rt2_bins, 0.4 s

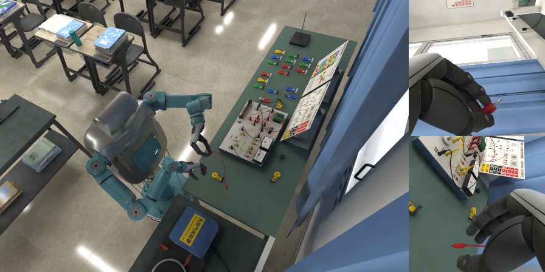R 470 32 278, 42 -14 -89, 31 95 0, 28, tips 15 25 124, 24 68 126, 6 68 126. L 550 50 582, 81 -22 -54, 6 95 -31, 8, tips 15 -34 125, 24 -57 126, 6 -57 125. Base. Camera 931 -374 1607, -36 41 -84, 85 51 -12

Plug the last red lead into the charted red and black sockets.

0 128 137 126 127 127 127 181 128 128 128 128 128 128 128 128 128 89 138 126 178 124 81 255 128 128 128 128 128 128 128 128 128 128 128 128
